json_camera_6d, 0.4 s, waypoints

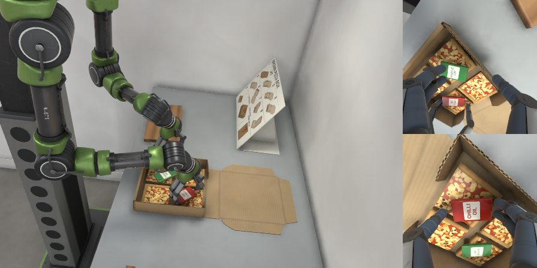R -53 216 1244, -10 76 64, -78 35 -53, 86, tips 0 -52 146, 12 52 146, -12 51 146. L -121 71 1321, -7 79 61, 75 -36 55, 84, tips 0 50 146, 12 -51 147, -12 -51 147. Base. Camera 1828, 9 -76 -64
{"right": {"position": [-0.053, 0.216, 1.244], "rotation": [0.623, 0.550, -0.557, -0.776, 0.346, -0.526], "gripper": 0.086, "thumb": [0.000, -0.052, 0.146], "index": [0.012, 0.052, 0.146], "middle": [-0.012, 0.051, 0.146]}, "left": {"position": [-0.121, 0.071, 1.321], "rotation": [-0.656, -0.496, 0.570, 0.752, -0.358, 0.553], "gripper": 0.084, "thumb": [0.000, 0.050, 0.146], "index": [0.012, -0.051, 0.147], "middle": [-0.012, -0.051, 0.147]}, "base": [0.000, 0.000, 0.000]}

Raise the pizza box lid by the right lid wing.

{"right": {"position": [-0.014, 0.200, 1.224], "rotation": [0.651, 0.545, -0.529, -0.753, 0.374, -0.542], "gripper": 0.081, "thumb": [0.000, -0.050, 0.146], "index": [0.012, 0.049, 0.146], "middle": [-0.012, 0.048, 0.146]}, "left": {"position": [-0.079, 0.061, 1.347], "rotation": [-0.988, 0.063, 0.139, 0.100, -0.419, 0.903], "gripper": 0.071, "thumb": [0.000, 0.044, 0.143], "index": [0.012, -0.043, 0.146], "middle": [-0.012, -0.044, 0.146]}, "base": [0.000, 0.000, 0.000]}
